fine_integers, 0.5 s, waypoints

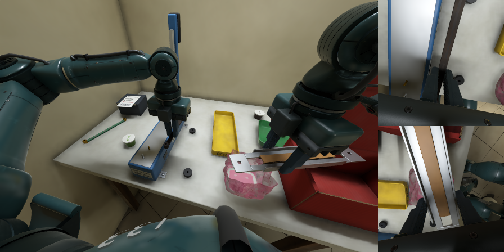R 320 -122 180, 0 0 -100, -94 -34 0, 49. L 393 149 120, -1 0 -100, -3 -100 0, 11. Base. Head 14 40. Camera 112 21 405, 74 19 -65, 25 -97 0
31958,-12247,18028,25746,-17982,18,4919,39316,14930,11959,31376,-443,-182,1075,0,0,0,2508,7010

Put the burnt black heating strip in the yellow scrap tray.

31954,-12236,18062,25739,-17977,37,3988,39317,14945,11974,31376,-443,-174,29,-64,-4698,4,2512,6981
